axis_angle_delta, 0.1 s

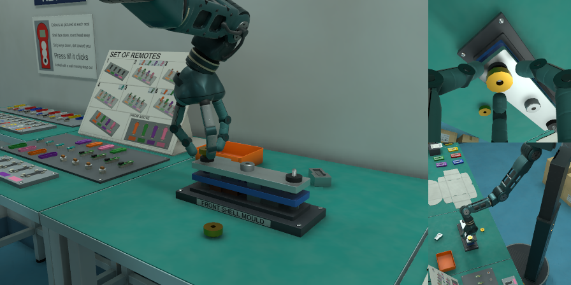R 319 377 100, 12 -5 -99, 91 -39 13, 43, tips 0 -30 152, 26 15 152, -26 15 152. Base. Camera 246 -392 313, 11 96 -25, 99 -11 0

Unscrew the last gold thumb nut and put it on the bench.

position: 0.0 0.0 0.0; rotation: 0.00 0.00 -1.00 26.5; gripper: 4.3; thumb: 0.0 0.0 0.0; index: 0.0 0.0 0.0; middle: 0.1 0.0 -0.1
base: 0.0 0.0 0.0
